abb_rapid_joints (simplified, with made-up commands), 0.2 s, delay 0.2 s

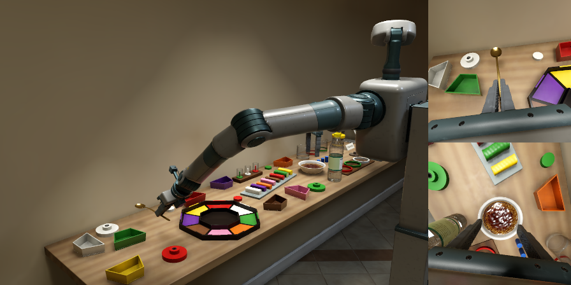R joints 49 52 -49 94 -113 98 -28, 604 -415 123, 0 0 -100, 86 -51 0, 94. L joints 96 73 -139 80 61 -4 -138, 656 673 99, 70 2 -71, 2 -100 0, 6. Torso joints 860. Base. Camera -497 1540 764, 67 -69 -26, -72 -70 -1
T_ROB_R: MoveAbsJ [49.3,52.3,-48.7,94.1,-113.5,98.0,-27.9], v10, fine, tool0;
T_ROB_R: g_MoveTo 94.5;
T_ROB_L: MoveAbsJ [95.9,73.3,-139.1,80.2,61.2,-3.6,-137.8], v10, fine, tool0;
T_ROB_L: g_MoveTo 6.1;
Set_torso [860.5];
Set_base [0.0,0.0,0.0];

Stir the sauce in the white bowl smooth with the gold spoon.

T_ROB_R: MoveAbsJ [49.0,52.8,-48.6,95.0,-113.0,98.1,-27.5], v20, fine, tool0;
T_ROB_L: MoveAbsJ [102.7,79.7,-141.0,87.3,63.1,-8.1,-144.1], v150, fine, tool0;
T_ROB_L: g_MoveTo 0.0;
Set_torso [858.9];
Set_base [0.0,-0.1,0.0];
